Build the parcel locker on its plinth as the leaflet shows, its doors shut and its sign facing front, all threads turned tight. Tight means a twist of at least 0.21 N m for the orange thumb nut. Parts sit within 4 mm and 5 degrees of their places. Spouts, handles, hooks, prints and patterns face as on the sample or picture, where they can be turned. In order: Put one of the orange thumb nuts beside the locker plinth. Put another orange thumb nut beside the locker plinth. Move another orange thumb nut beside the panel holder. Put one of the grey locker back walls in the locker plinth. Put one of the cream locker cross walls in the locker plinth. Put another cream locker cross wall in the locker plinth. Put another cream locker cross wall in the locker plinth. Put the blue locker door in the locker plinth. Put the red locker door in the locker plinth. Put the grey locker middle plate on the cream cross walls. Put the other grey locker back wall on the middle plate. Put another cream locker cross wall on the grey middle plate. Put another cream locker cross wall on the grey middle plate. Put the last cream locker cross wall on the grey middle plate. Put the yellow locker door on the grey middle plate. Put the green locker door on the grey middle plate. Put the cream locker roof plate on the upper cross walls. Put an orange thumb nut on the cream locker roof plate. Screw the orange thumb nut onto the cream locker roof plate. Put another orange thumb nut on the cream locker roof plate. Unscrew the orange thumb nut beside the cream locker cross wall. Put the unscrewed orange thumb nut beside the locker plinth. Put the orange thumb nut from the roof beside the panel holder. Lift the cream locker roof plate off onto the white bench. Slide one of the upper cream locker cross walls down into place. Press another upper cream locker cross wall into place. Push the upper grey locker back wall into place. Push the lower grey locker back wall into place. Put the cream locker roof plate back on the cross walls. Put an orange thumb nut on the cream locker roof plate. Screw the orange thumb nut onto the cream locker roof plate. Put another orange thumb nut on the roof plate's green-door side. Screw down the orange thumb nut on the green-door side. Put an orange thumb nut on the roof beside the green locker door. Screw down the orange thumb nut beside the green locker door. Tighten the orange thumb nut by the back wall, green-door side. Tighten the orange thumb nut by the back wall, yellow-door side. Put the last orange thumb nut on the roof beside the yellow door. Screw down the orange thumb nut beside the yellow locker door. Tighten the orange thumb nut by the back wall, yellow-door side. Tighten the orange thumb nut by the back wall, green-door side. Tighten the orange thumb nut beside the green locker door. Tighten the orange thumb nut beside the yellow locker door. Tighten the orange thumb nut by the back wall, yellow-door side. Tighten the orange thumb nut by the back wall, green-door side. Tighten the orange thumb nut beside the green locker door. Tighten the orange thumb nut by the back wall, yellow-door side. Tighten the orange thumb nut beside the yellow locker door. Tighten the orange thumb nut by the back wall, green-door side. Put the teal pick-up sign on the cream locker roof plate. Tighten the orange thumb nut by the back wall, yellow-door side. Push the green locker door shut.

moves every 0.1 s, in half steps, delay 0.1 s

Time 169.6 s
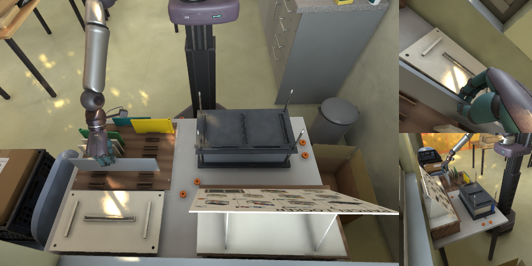C556 R407688356500600499497499400003t515538625i524556626m506556625r490540559l479540553e419577451

R580386504t502514495l500501498
R598402504
R612418504500500502500r500501499
R622434504
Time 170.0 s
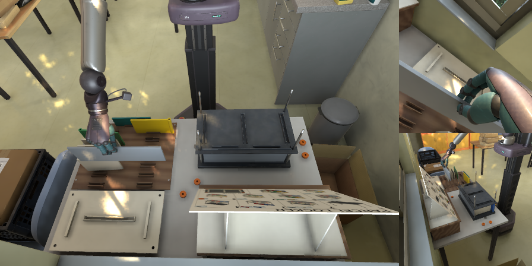C556 R420670356500600500497500400003t515538625i524556626m506556625r490541557l478541551e428555448

R630446505
R634458505r499501499l500501500
R638466505
R638476505
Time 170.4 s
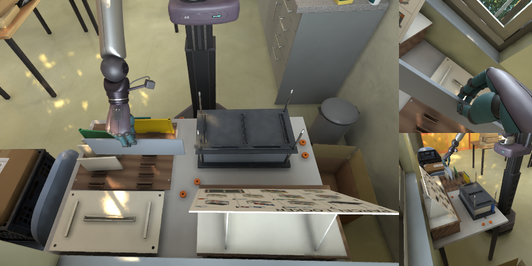C556 R439662356499600500497500400003t515538625i524556626m506556625r490542556l478541551e441543442

R640482505500500502500
R640488505
R640490505
R638494505
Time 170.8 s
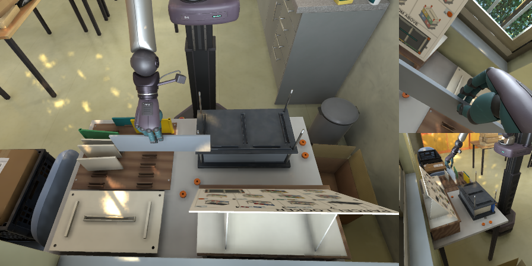C556 R465659357498600500497500400003t515538625i524556626m506556625r490542556l478542551e469533433

R638496505
R636498505502500502500
R636498505
R634500505
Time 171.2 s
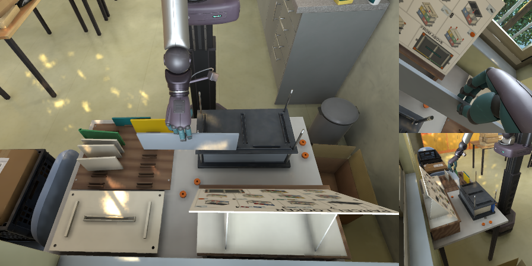C556 R488658357498600500496500400003t515538625i524556626m506556625r490542556l478542551e493531431

R634500507
R632502505
R630504504498500502500
R626506504
